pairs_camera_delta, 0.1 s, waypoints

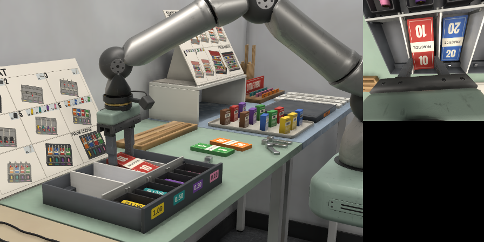R -144 83 1194, 2 96 29, -50 26 -83, 55. Base. Camera 415, 2 -97 -22

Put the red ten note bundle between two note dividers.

position x=+0 y=+6 z=-2 grip=-10
